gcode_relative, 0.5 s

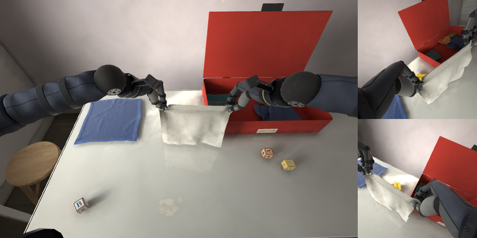R 535 -103 263, -1 33 -94, 98 21 6, 0, tips 16 43 122, 21 58 125, 5 55 124, -13 53 122, -27 55 109. L 536 122 243, -1 -34 -94, -98 20 -7, 0, tips 13 -37 125, 17 -50 125, 4 -49 127, -13 -47 122, -28 -49 110. Base. Head 8 50. Camera 127 11 671, 64 9 -77, 14 -99 0

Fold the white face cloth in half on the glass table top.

T1 G91 G1 X-34.1 Y-0.9 Z-33.9 A-0.1 B-0.3 C-0.9 S0.0
T2 G91 G1 X-31.5 Y-1.4 Z-34.8 A0.4 B-0.1 C-0.9 S0.0
